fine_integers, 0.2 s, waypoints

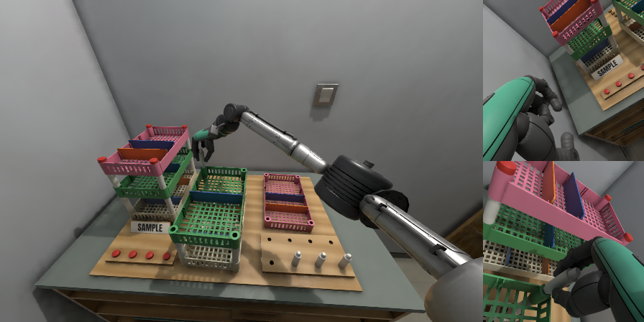R 613 79 1118, 5 14 -99, 48 87 14, 9, tips 15 36 124, 24 62 125, 6 57 124, -10 43 56, -22 42 51. L 227 446 1242, 0 0 -100, -99 15 0, 19, tips 17 -23 107, 17 -71 107, 7 -44 74, -10 -40 66, -21 -39 60. Base. Camera 101 -9 1442, 83 -9 -56, -10 -99 0
61256,7950,111820,7723,30202,2256,894,1492,3558,12353,2397,6190,12525,584,5714,12443,-990,4274,5571,-2178,4179,5091,22668,44559,124211,20473,-23827,-19,1872,1683,-2336,10656,1683,-7059,10743,650,-4357,7388,-997,-4029,6596,-2144,-3899,5960,0,0,0

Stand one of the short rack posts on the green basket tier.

61322,7693,110354,7717,30197,1883,0,1592,5169,11756,2134,4938,12104,590,5145,12153,-1004,4218,5605,-2118,4104,5086,22670,44548,124171,20509,-23802,-38,1893,1677,-2332,10677,1728,-7097,10787,644,-4361,7447,-1003,-3996,6598,-2109,-3944,5958,-13,69,4
